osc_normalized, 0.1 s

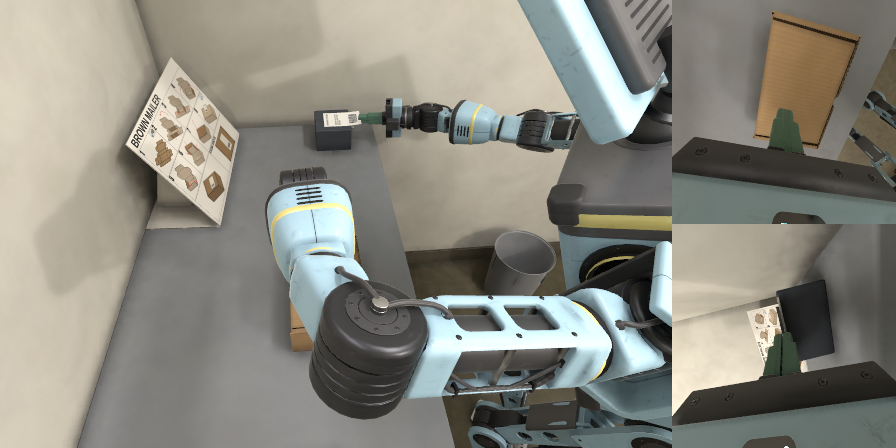R 751 -375 80, 91 40 -9, -8 -4 -100, 0. L 530 239 166, 8 -11 -99, -81 -59 0, 0. Base. Camera 219 653 801, 36 -59 -72, -85 -52 0

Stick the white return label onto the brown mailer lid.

[0.000, 0.000, 0.000, 0.000, 0.000, 0.000, 1.00, 0.000, 0.000, 0.000, 0.000, 0.000, 0.000, 0.99, 0.000, 0.000, 0.000]
